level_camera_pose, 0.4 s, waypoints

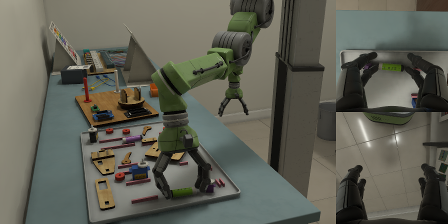R 343 712 1809, 0 100 0, -100 0 -6, 126, tips 18 -74 147, 18 74 147, -18 74 147, -18 -74 147. L 21 460 694, 8 95 -29, -97 0 -26, 66, tips 18 41 147, 18 -41 147, -18 -41 147, -18 41 147. Base. Camera 1314, -1 36 93, 100 3 0
R586678702500600500400500494126t500500500i500500500m500500500r500500500 L505615423508595471403500474066t500500500i500500500m500500500r500500500 B500500500

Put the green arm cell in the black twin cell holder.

L505616423508595470403500474060t500494500i500506500m500506500r500494500
